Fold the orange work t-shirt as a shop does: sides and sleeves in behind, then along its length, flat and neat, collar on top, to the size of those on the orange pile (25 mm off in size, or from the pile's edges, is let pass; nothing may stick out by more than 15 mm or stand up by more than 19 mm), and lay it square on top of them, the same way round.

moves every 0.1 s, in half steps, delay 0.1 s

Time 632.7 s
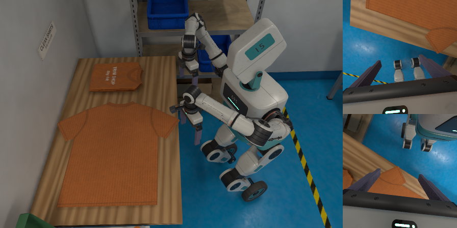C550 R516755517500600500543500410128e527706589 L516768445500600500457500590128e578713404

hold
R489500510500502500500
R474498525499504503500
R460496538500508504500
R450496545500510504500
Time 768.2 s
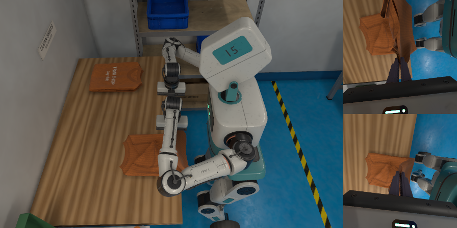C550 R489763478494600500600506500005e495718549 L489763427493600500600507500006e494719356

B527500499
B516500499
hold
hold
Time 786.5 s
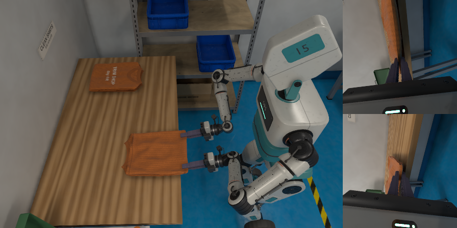C550 R507820479405532499532595501008e565769549 L508820429406533499533594501008e564771360

R509466500501500479500 L508466498501500479500
R509466500501500478500 L509466500501500478500
R509464500501500478500 L509466500501498478500
R509462500501500478500 L509462500501500478500
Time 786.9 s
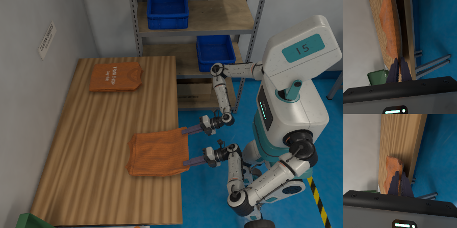C550 R509814479411546499546589501008e564763551 L509814428411546499546589501008e562765357

R509462500501500478500 L509460500501500478500
R509460500501502478500 L509460500501500478500
R509458500501502478500 L509458500501500478500
R507458501501500478500e486456504 L507456501501500478500
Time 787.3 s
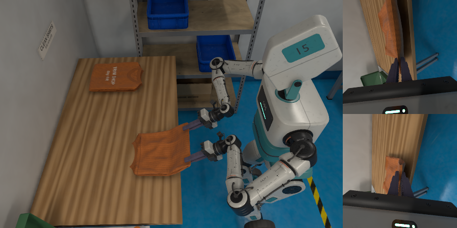C550 R511805479420561499561580501008e562756554 L511805428421561499561579501007e560758354

R505456502500500476500 L504456500500500476500
R504454500502500475500 L504454500500500476500e485456500
R504452500502500475500 L504452500500498476500
R504450500500500476500 L504450500500498476500
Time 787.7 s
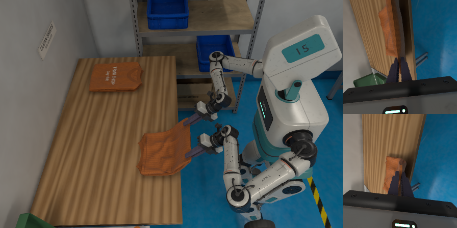C550 R512794479433574499574567502008e559746555 L513794429433574499574567501007e557750354

R506450499500500476500 L504450500500500476500
R506448499502500477500 L506450499500500476500
R504450500502500477500 L506450499500500476500
R504452500500500476500 L504450500501500478500
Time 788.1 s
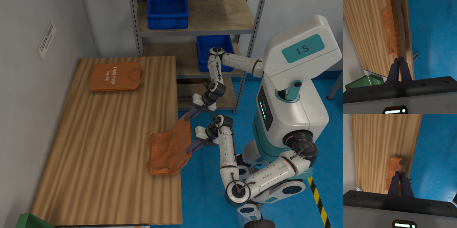C550 R513783479447585500585553502008e557738553 L514783428448585499585552501007e554741355

R504452500499500478500 L504452500501500479500e493454508
R504452500501500482500 L504452500501500482500e493440503
R504454500501500484500e492486493 L503452501501500482500e497440503
R503454501501500484500e493458485 L503454501501500482500e499444507
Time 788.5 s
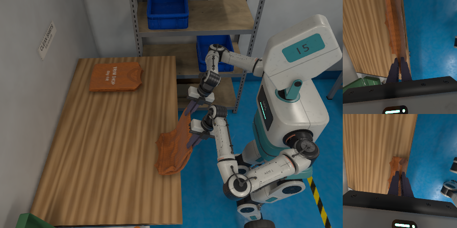C550 R514772479461592499592539502008e555730551 L515772429461592499592539501007e553731357

R502454499502502481500e497438488 L503454501501500482500e501446506
R504454500501502482500e501442488 L504456498501500484500e502450508
R504458500501500482500e502450490 L504458500501500484500e506448508
R504460500500498485500e503454488 L505460502501500484500e505452511
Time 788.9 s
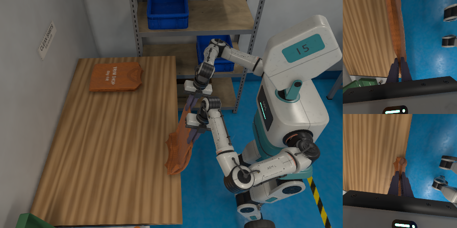C550 R515762479474596500596526501008e554720548 L515762429474596500596526501007e553719359

R507462501500500487500e506454489 L506462499500500487500e505456511
R509462500501500488500e508454490 L510462498499500487500e509456509
R513462500499500489500e509456491 L513462500499500489500e510454508
R518466501499500489500e510460493 L518466501501500488500e512458508
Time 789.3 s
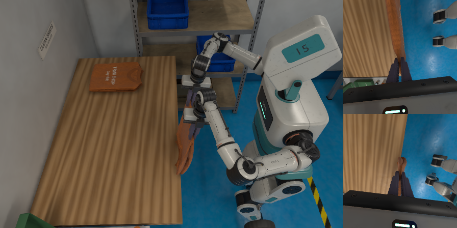C550 R516753479484599500599516502008e555709545 L517753429484599500599516501007e554709361

R519474502501500488500e508468494 L520474500501500488500e510470507
R521482501502500490500e506478495 L520482500500500491500e506480504
R522494501501500493500e505490502 L522494501499500494500e506484499
R524504500500500496500 L525504502500500496500e508488494
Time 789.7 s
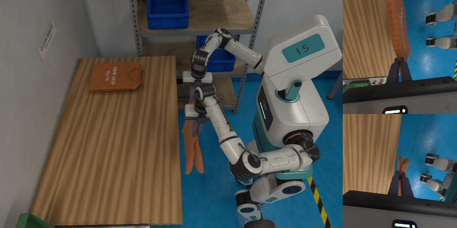C550 R521748479491600500600509502008e557702544 L521748429491600500600509501007e556701362

R527512501 L527510501500500496500
R531516501498500496500 L529514500
R531518501 L531518501501500497500
R531520501500500496500 L534522502
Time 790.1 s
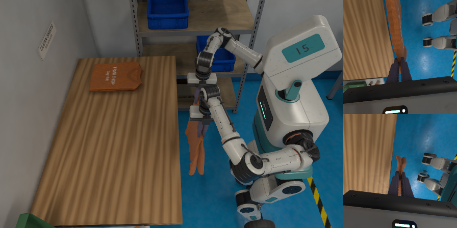C550 R527751479493600500600507502008e558703546 L528751429493600500600507501007e558700361

R531520501 L531522501500500496500
R529522500 L529522500
R527524501 L527524501
R525526502 L525526502
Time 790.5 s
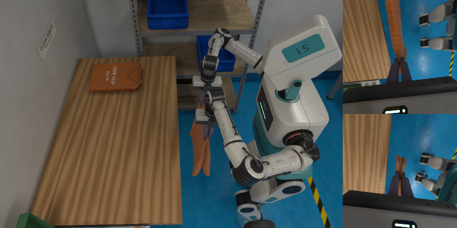C550 R534756479494600500600506502008e558705549 L534756429495600500600505501007e558703358

R525530502 L524528500
R525532502 L524532500e503506492
R524534500e502510510 L525536502
R524536500e502508508 L524536500
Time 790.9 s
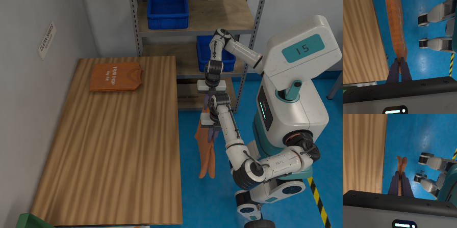C550 R539763479494600500600506502008e559708551 L540763429495600500600505501007e558704356

R522536501 L522536501
R521536501 L522536501
R521534501 L520532500
R518530501 L518528501
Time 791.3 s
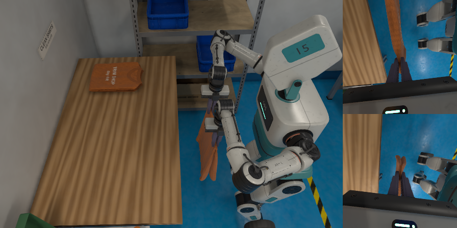C550 R544771479494600500600506502008e559710553 L545771429495600500600505501007e558707355

R515524500 L515524500
R512518501 L511520499
R506510499 L507510501
R502502499 L503502501
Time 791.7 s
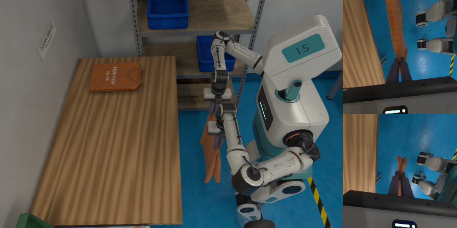C550 R547776479494600500600506502008e559713554 L548776429495600500600505501007e558710354

hold
hold
hold
hold
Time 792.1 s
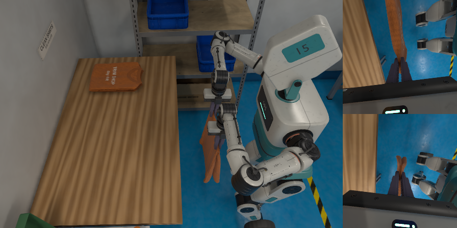C550 R547776479494600500600506502008e559713554 L548776429495600500600505501007e557710354

hold
hold
hold
hold
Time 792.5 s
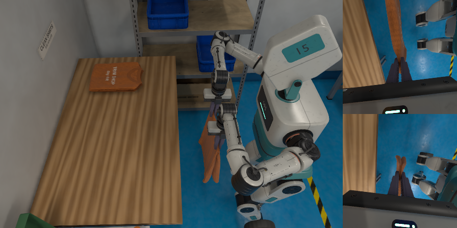C550 R547776479494600500600506502008e559713554 L548776429495600500600505501007e557710354

hold
hold
hold
hold
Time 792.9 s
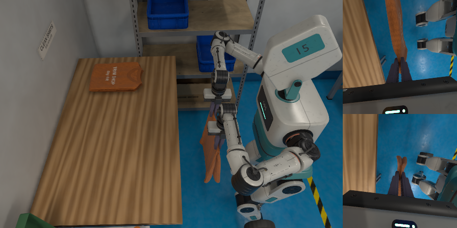C550 R547776479494600500600506502008e559713554 L548776429495600500600505501007e557710354

hold
hold
hold
hold
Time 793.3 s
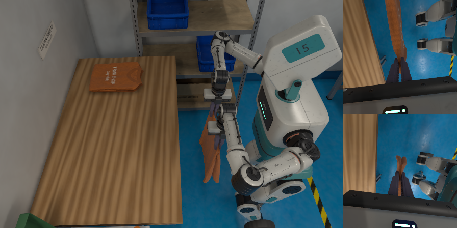C550 R547776479494600500600506502008e559713554 L548776429495600500600505501007e557710354

hold
B503500500
B510500500
B521500500
B532500500
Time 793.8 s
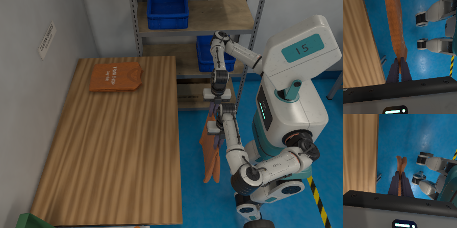C550 R546776479494600500600506502008e557713554 L547776429495600500600505501007e556710354

B543500500
B551500500
B557500500
B561500501
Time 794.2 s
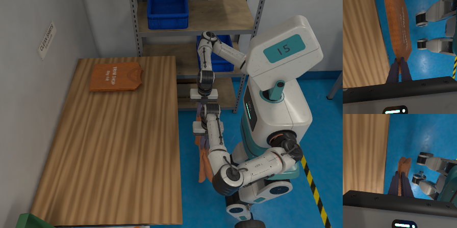C550 R528776479494600500600506502008e539713554 L528776429495600500600505501007e538710354

B563500501
B563500500
B561500500
B556500500
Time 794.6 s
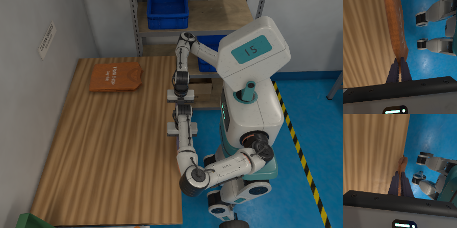C550 R499776479494600500600506502008e511713553 L500776428495600500600505501007e510710353

B549500500
B540500500
B531500500
B520500500
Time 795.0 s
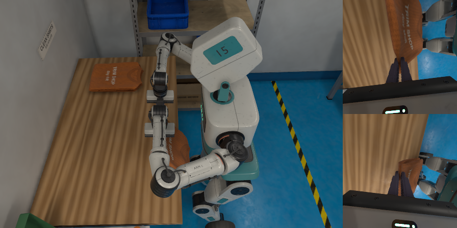C550 R477776478495600500600505502008e488713553 L477776428495600500600505501007e487710353

B509500500
hold
hold
hold
